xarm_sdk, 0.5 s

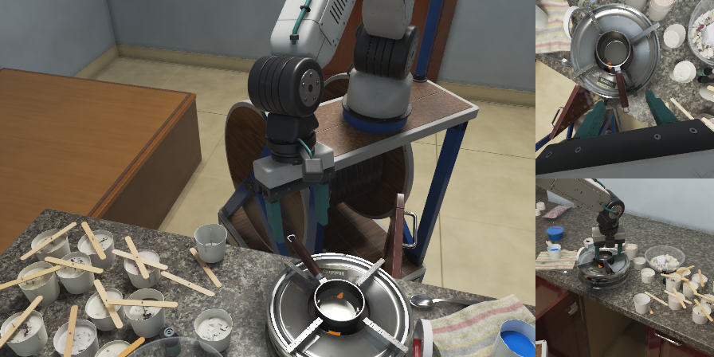R 589 -509 162, 24 0 -97, -2 -100 -1, 70. Camera 1007 -814 666, -67 40 -62, 50 86 0
arm.set_servo_cartesian([589.0, -508.6, 162.0, -179.7, -13.9, -1.2])
arm.set_gripper_position(541)

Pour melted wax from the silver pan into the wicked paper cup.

arm.set_servo_cartesian([602.0, -504.2, 137.4, -179.7, -13.9, -1.7])
arm.set_gripper_position(240)
